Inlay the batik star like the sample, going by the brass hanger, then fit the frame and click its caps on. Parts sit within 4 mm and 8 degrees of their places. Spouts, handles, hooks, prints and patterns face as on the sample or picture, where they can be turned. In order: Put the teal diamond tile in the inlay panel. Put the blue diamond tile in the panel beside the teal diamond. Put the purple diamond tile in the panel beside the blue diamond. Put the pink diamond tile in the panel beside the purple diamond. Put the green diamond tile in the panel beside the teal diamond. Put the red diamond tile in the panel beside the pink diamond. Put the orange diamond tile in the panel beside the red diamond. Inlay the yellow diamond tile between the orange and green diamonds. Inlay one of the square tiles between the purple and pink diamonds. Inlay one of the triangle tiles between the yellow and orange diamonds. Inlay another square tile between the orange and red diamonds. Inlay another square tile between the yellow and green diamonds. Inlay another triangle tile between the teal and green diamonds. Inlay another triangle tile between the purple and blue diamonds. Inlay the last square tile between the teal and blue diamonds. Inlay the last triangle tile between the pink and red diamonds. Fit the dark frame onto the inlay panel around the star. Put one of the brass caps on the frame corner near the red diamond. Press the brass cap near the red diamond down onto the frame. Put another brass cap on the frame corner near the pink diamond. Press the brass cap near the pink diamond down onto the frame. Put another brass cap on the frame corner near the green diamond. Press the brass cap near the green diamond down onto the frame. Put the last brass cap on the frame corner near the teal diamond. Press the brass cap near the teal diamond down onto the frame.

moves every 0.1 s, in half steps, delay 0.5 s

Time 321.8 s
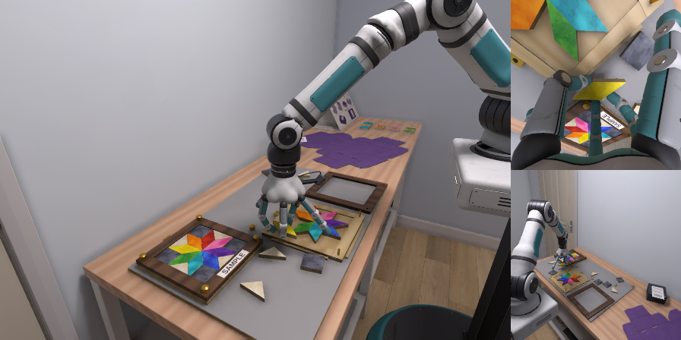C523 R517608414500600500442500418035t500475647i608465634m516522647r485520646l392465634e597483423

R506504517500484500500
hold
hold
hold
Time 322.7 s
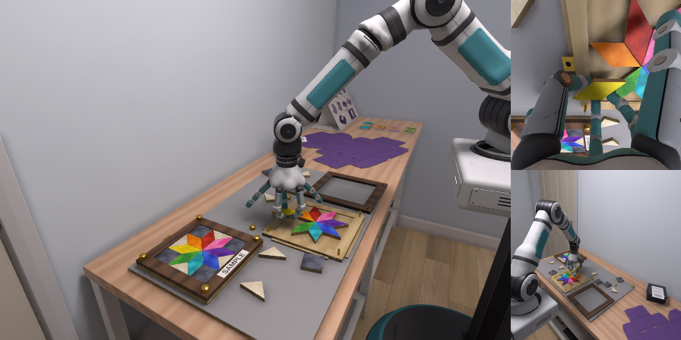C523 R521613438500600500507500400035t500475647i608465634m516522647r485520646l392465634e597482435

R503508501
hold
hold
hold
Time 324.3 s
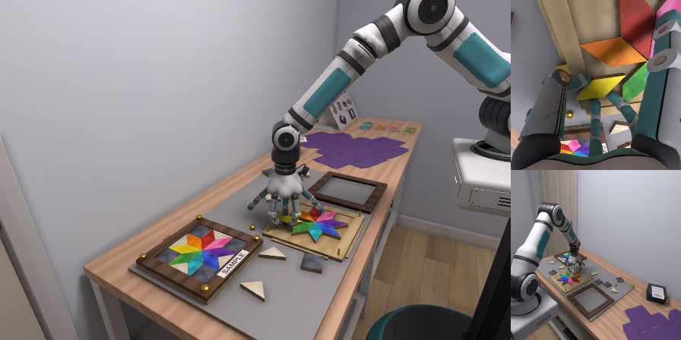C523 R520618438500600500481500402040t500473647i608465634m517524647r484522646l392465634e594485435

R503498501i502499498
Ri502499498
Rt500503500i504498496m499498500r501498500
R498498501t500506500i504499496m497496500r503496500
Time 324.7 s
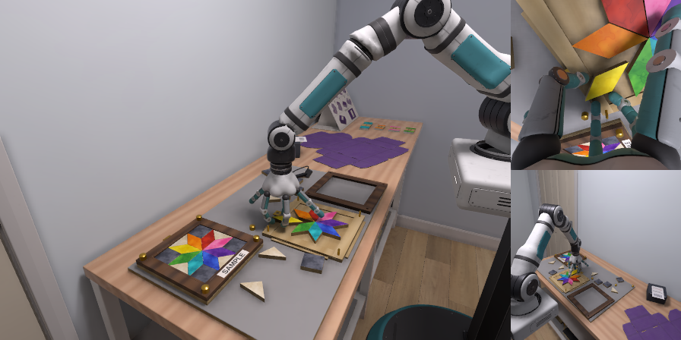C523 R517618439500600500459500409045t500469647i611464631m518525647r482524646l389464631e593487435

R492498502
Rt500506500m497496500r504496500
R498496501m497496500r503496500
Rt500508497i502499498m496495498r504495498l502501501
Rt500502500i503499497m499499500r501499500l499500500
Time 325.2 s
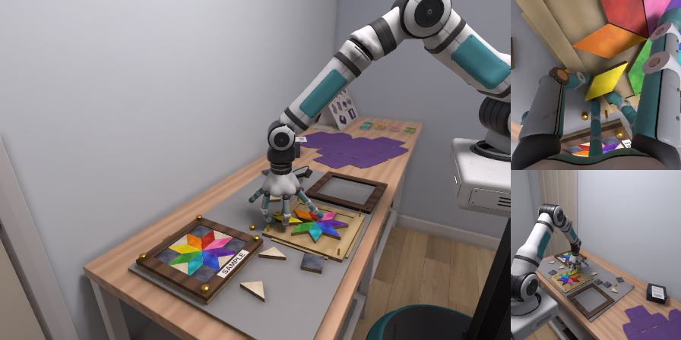C523 R517618439500600500459500409043t500470647i609464633m518524646r483524647l387463629e593487435

Ri502499498m499499500r500499500
Rt500498501i504499496
R505498501
R516498500
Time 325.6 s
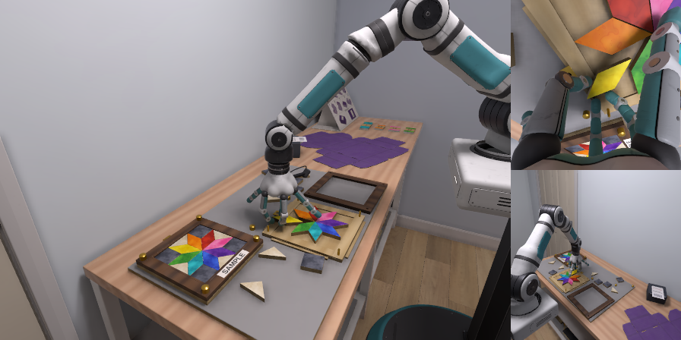C523 R516618439500600500459500409031t500477647i609465632m514519647r486519647l387463629e592488435

R526498496i502499498
R532498495
R535498495
R528498497i504499496
R521498496
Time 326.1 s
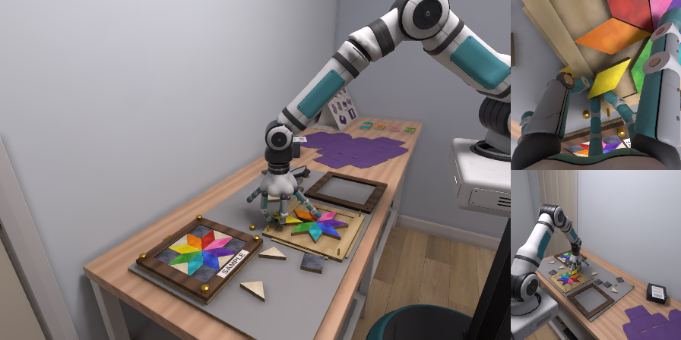C523 R516618439500600500459500409027t500479647i609465632m513517646r487518647l387463629e592488435

R513498499
R509498499
hold
hold
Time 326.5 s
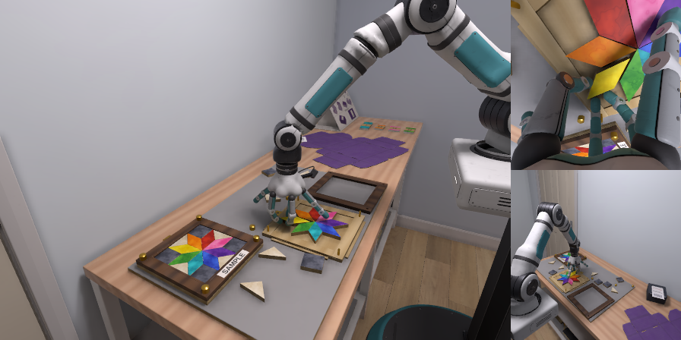C523 R522618438500600500459500409027t500478647i609465633m513517646r487517647l387463629e595484435

hold
R505498501
hold
hold
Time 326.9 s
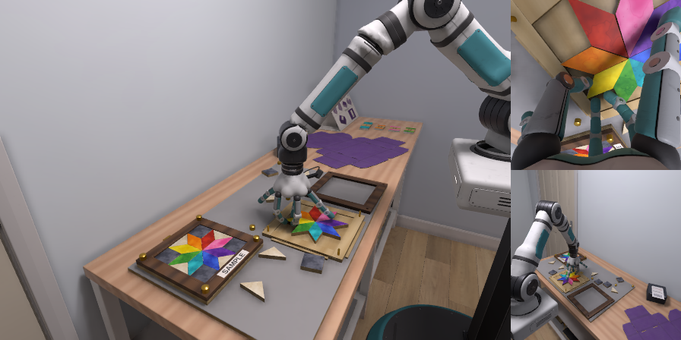C523 R525618437500600500459500409027t500478647i609465632m513517646r487517647l387463629e597483435

hold
hold
R503496501t500496500m502503500r498503500
R501494502t500493500m504506500r496506500
R498484501t500490500m506508500r494508500
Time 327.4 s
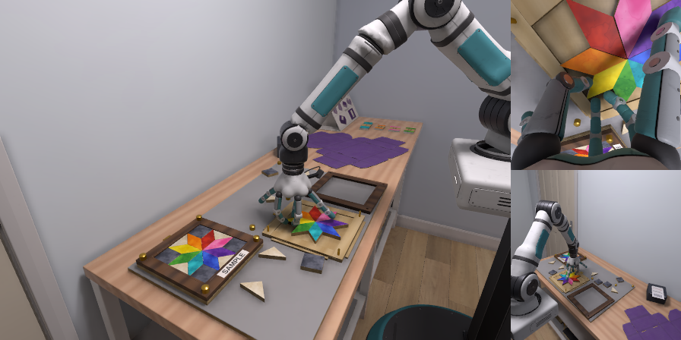C523 R525618437500600500459500409027t500478647i609465632m513517646r487517647l387463629e597483435

R497476502t500489500m507510500r494510500
R500476507t500489500m507510500r493510500
R504478518498502501500t500488500m507510500r493510500
R510476543498504501500t500488500m507510500r493510500
R515474571500508500500t500488500m508510500r493510500
R518476599500512500500t500489500m507510500r493510500
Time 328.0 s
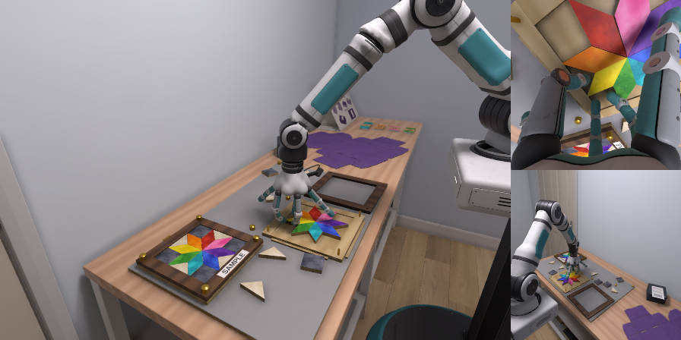C523 R525616438500600500459500409042t500471647i609465632m517523646r483523647l387463629e597482435

R522482620500514500500r495507500
R525492630500516500500
R525500630502516499500
R522508617502514499500
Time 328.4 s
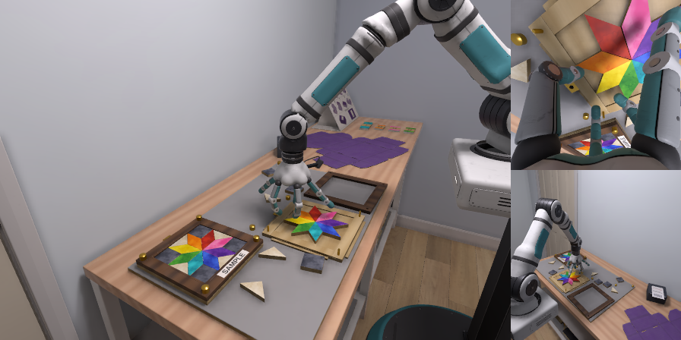C523 R526611444500600500457500410070t500456647i609465632m525534646r475534647l387463629e600479437

R518510599500512500500
R514508569501508502500
R509504541503504501500
R506502517
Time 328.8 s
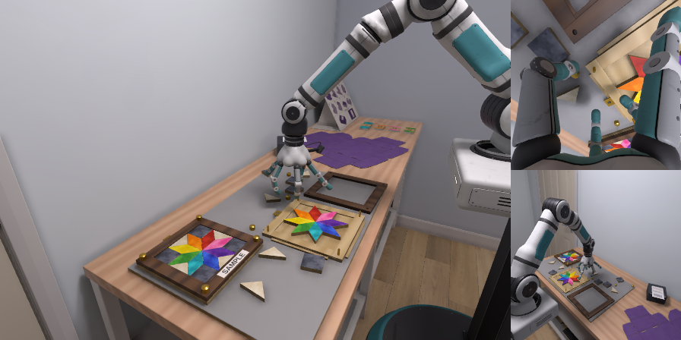C523 R530609471500600499447499415088t500448647i609465632m530542646r470542647l387463629e603478448

hold
hold
hold
hold
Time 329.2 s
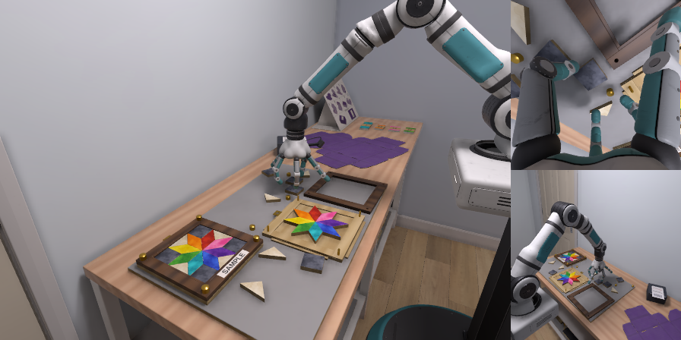C523 R533611490500600499441499420089t500447647i609465632m531542646r469543647l387463629e604481458

R500516500t500502500m499499500r501498500
R500534500t500505500m497496500r503496500
R503540501t500509500m495493500r505493500
R503536501t500511500m494491500r506491500
R503526501t500512500m493490500r507490500
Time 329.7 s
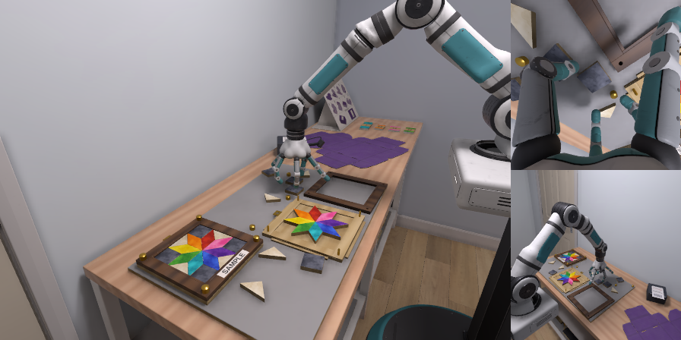C523 R533611491500600500440500420089t500447647i609465632m531542646r469543647l387463629e604481459

R501512502t500511500m493490500r507490500
R503504501t500501500m500499500r501499500
Rt500503499i502499498m499498500r502498499l503501503
Rt500503499i501499499m499499500r502498499l504501504
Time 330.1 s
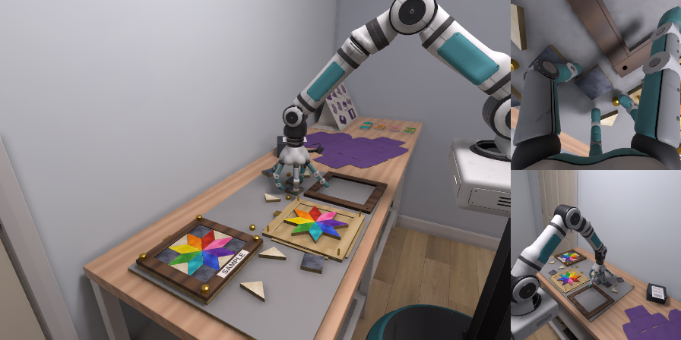C523 R533618491500600500440500420078t500453647i609465632m528538646r472538647l387463629e601485460

Ri500499500l505501504
Rt500499500i504499496m500499500r500499500l499499499
Rt500501500m500499500
R503496501i502500498m499498500r500499500l499500499
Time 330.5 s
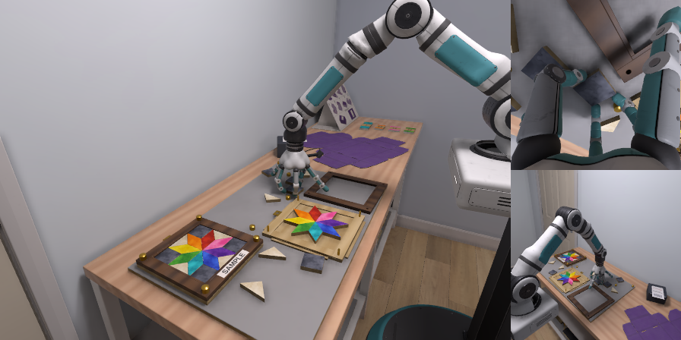C523 R533622491500600500440500420059t500463647i609465632m522530646r478530647l387463629e599487461

R503484501i500500499l503501503
R503470498t500502499i499500500
R508454490500492500500t500503499r501498499l504502503
R514444480500482500500l501501501
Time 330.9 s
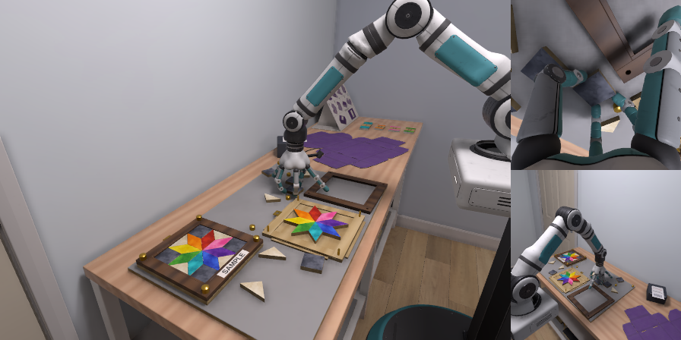C523 R533622491500600500440500420057t500464646i610464632m522530647r479529646l390464631e599487461

R531450458500464500500i503499497m499498499r501498500
R545462435500444500500r501499500l501500501
R557478416499428498500
R565492407499418498500
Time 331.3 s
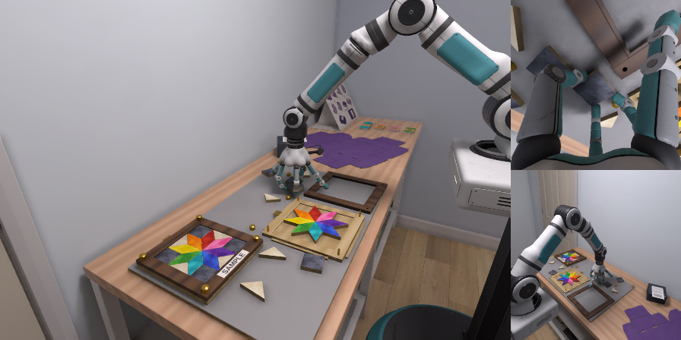C523 R534617490500600500441500419056t500465646i606466635m521529647r479529646l391464633e601485460

R567498403498412501500l501500500
R566500401498412501500
R568504400499414498500
R567508403499414498500l500501500
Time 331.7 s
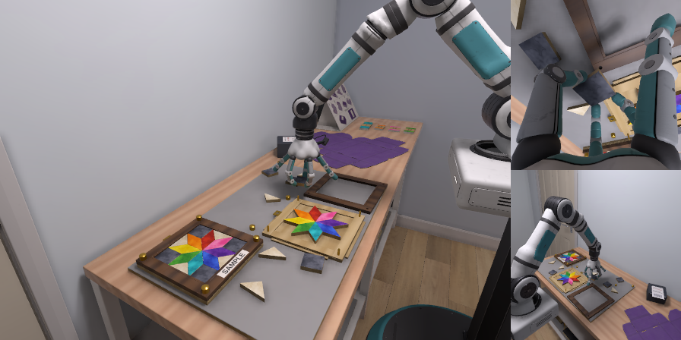C523 R541608479500600500471500404056t500465646i605466636m521529647r479529647l392465634e608475454

R560514414500422500500
R552518428498434501500
R537516449497454499500
R522510470499474498500
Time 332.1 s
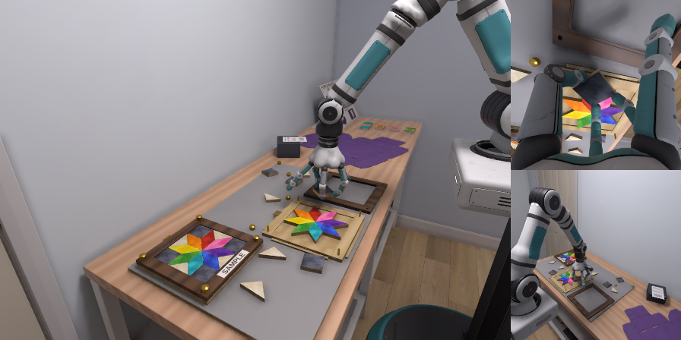C523 R555608457500600500536500407056t500465646i604466637m521529647r479529647l394465635e617467444

R511504487499488498500
R505500497
hold
hold
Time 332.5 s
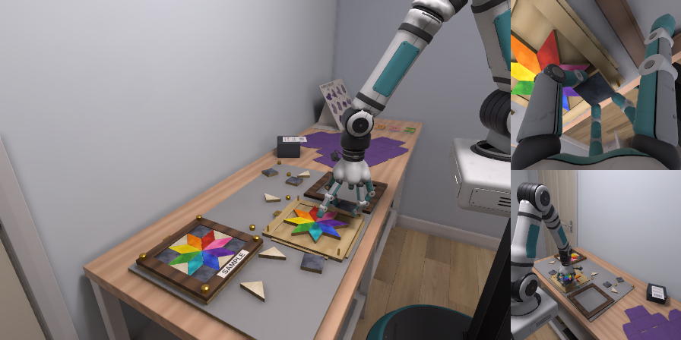C523 R568612439500600500580500440056t500465646i604466637m521529647r479529647l394466635e623463436

R503508501
R504518502498502501500
R502522503
R502520503
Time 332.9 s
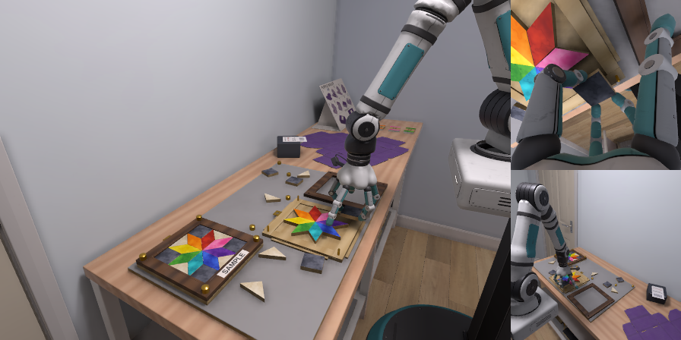C523 R569613436501600500585500447056t500465646i604466637m521529647r479529647l394466635e623463434

R503512501501500502500
R503508501
hold
hold
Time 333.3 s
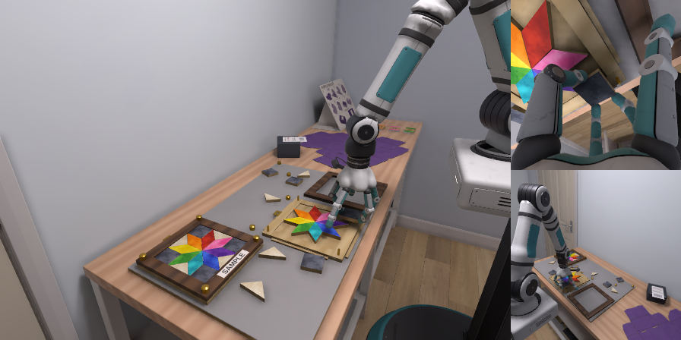C523 R569615437500600499584499446056t500465646i604466637m521529647r479529647l394466635e621464434

hold
Rt500501500i504499497m500498500
R502500499i501500499m500499500r500499500
Rt500499500i500500501m500501500r500501500
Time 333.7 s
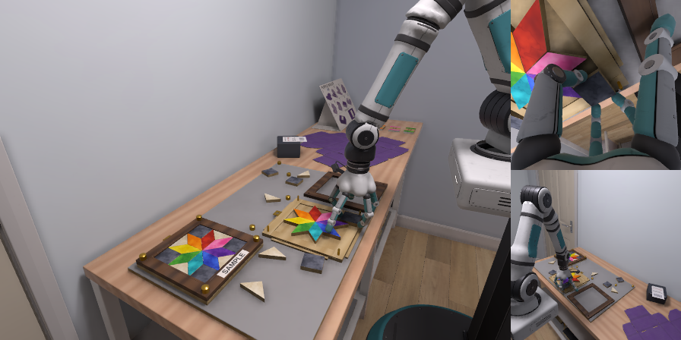C523 R569619437500600500584500446056t500465646i604466637m521529647r479529647l394466635e618466435

R503498501502500503500i499500501m500501500r499501500
R504492502507500512500t500499500i498500501m501501500
R503490501511500519500t500499500i499500500m501501500r499501500
R498492501509500515500t500498500i501500499m501502500r499501500
R490494503505500509500i505499497l497499497
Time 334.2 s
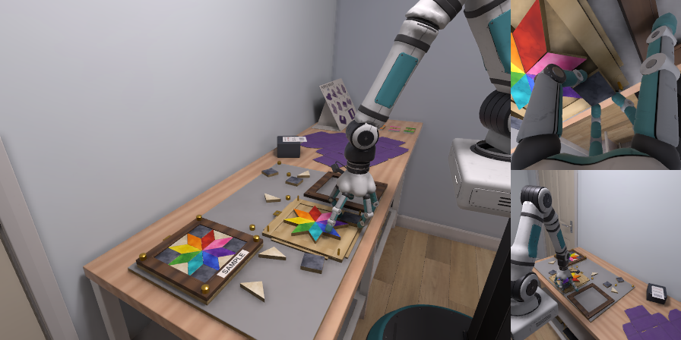C523 R569619437500600500584500446056t500464647i606466636m522529647r479529647l394466635e618466435

R483496510t500498500i506498496r499501500l495498496
R480498512i506498495l494498496
R486498511i504498496l496498497
R493498507i504499496l498499498
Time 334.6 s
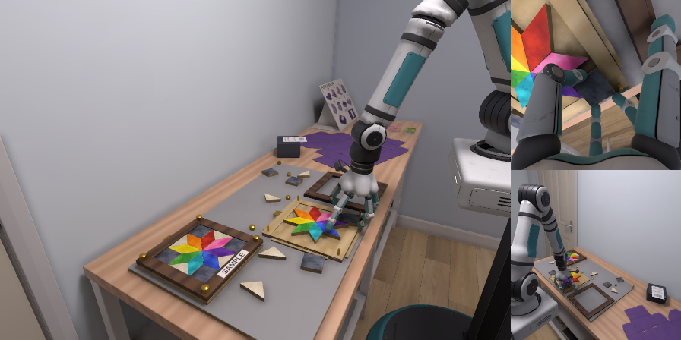C523 R569618437492600505584509447058t500463646i603466637m522530647r478530647l394466635e621464433

R498498504l499499499
R501496502i503499497
R503490501i502499498
R504482500
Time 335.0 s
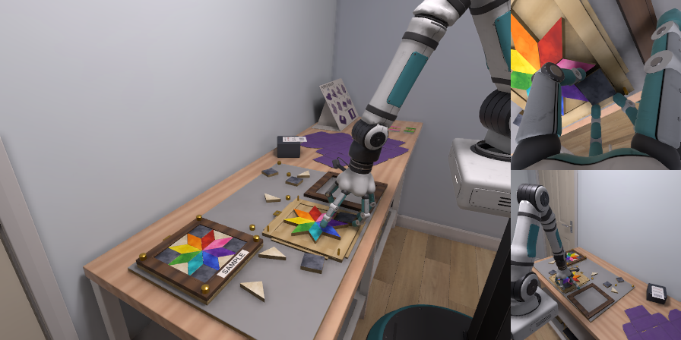C523 R565617438488599507584514447062t500461647i609465633m523532647r477532647l390465632e620465433

R504474500497500495500i503499497
R504472500495500491500
R502482499496500493500
R500492500i503499497
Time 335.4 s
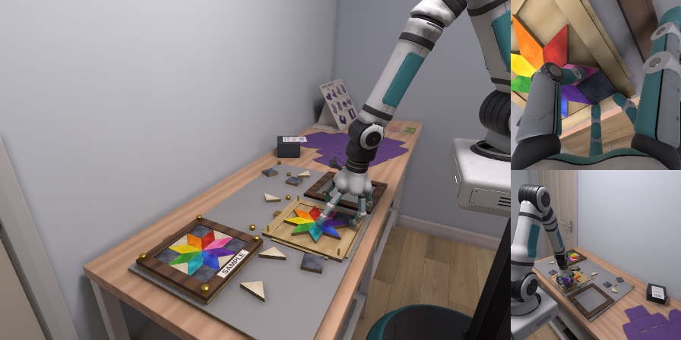C523 R564617439489599507584513447062t500461647i610465632m523532647r477532647l387463629e620465434

hold
hold
R500494516497500499500
R497490534496502498500
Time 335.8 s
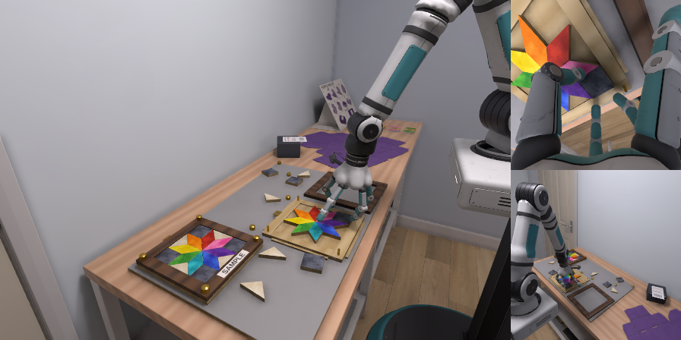C523 R565612439492600505584510447062t500461647i610464631m523532647r477532647l387463629e623463434

R492486564496506493500
R484484589495508491500
R481484610496510493500
R479488623497512495500
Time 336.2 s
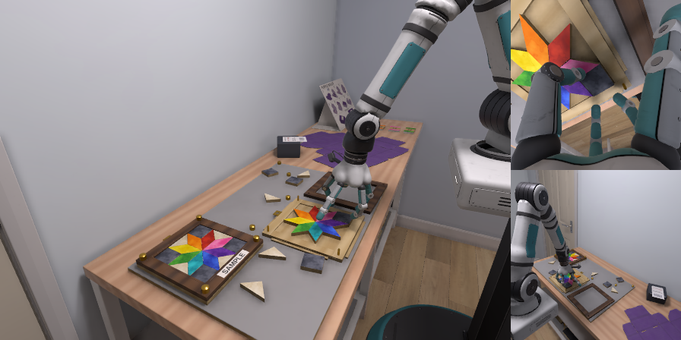C523 R564611439493600505584508447062t500461647i611464631m523532647r477532647l387463629e624463434

R479492627499512498500
R480496629500510500500
R480498629503510501500
R479500627503512501500
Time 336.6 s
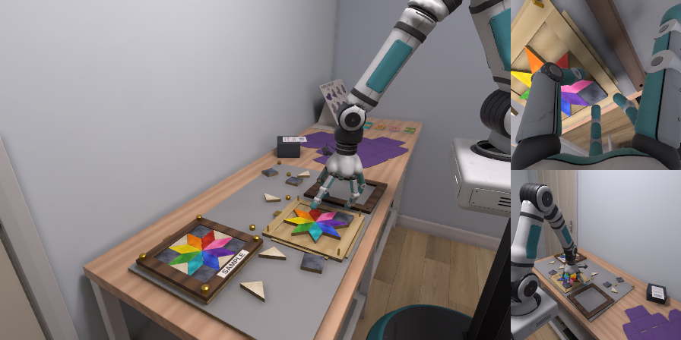C523 R562609452498600501582503443062t500461647i611464631m523532647r477532647l387463629e623464440

R479502627502512499500
R478506626502512499500
R481512615503514501500
R486514595501514502500
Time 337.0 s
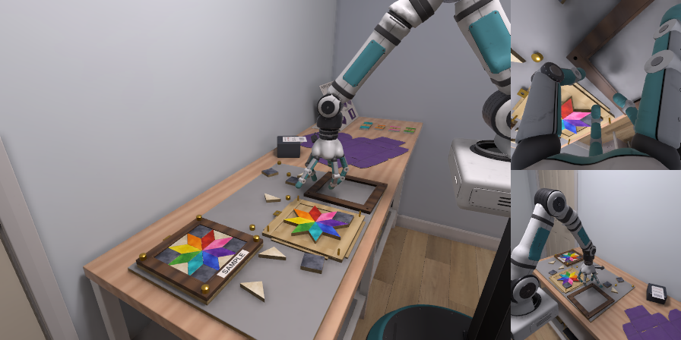C523 R557607480500600499577499437062t500461647i611464631m523532647r477532647l387463629e619468452

R490512565501510502500
R495508538
R498504515503502501500
R500500504
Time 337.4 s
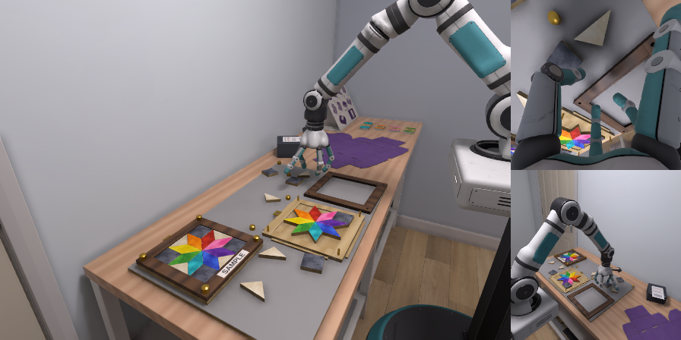C523 R552608508501600499571499430062t500461647i611464631m523532647r477532647l387463629e613477466

hold
hold
hold
hold
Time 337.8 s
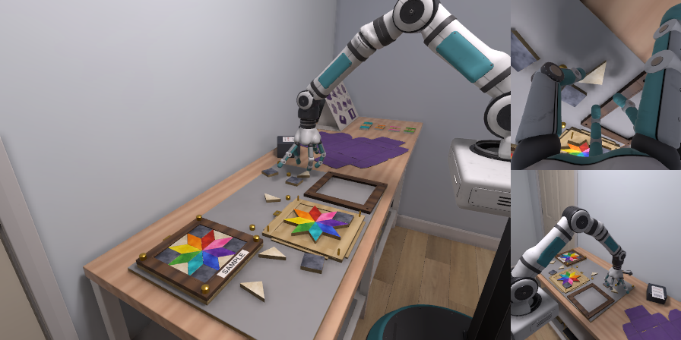C523 R549611523500600499566499425062t500461647i611464631m523532647r477532647l387463629e610484474

R501498497
hold
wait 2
R502516499t500503500i502500498m498496500r502497500
R503534498t500507500m496493500r504494500
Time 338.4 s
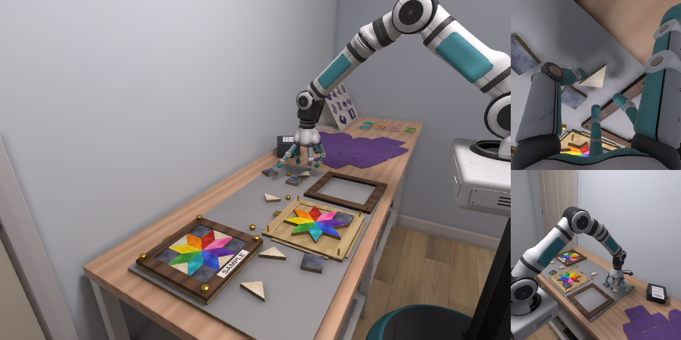C523 R549611524500600500565500424062t500461647i611464631m523532647r477532647l387463629e610484474

R503540498t500510500m494491500r506492500
R503536501t500511500i502499498m493490500r507490500
R503526501t500511500m493490500r507490500
R503514501t500507500m498498499r503495500
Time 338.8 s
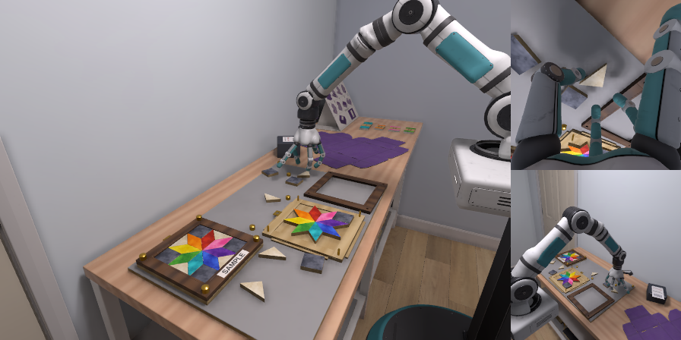C523 R549612524500600500565500424062t500461647i611464631m523532647r477532647l387463629e610484474

R502504499t500502499i501500499m498498499r501498499l501500501
Rt500501500i502499498m498498500r501498500l500500499
Rt500504500m497496500r503496500
hold
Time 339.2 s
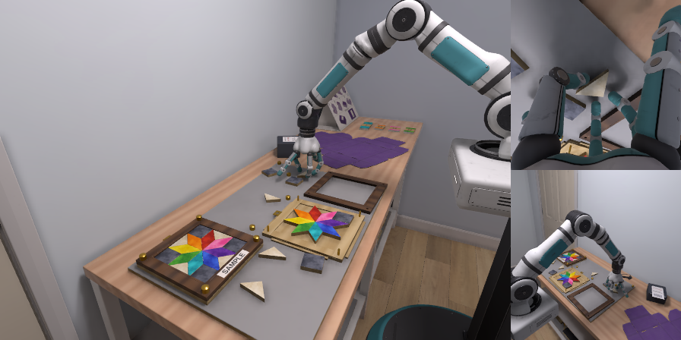C523 R549621524500600500565500424041t500472647i610464632m517523647r483523647l387463629e608488476

Rt500502499i501500499m499498499r501499499l499500499
Ri499501501
R502496499i498501502l499500499
R502484499
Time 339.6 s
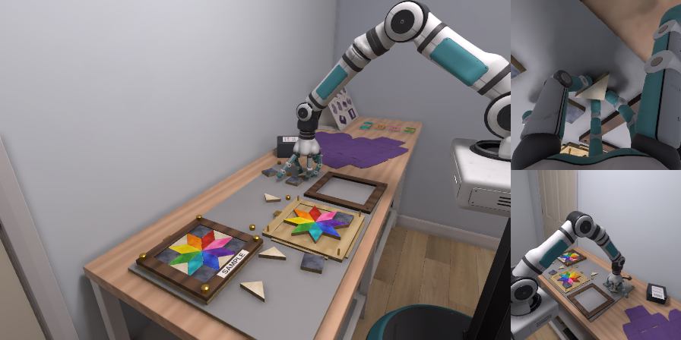C523 R549622524500600500565500424031t500477646i611464631m514519647r486519647l388464630e607489477

R502468499
R498452489500498500500
R493442476500496500500
R483448449500494500500
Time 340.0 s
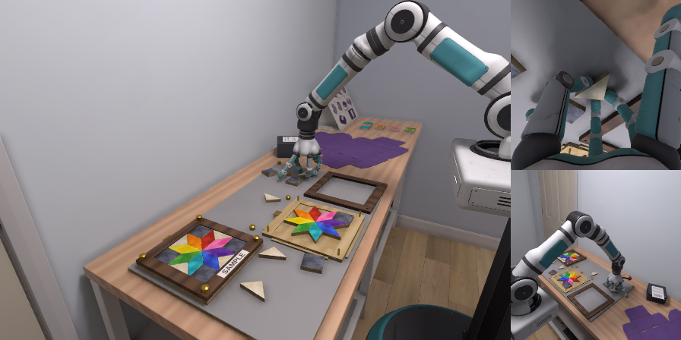C523 R549622524500600500565500424028t500478646i611464631m513518647r487517646l391465633e607489477

R473460425500494500500
R465478404500492500500t500501500i499500500
R461492390500490500500
R460498384498488501500
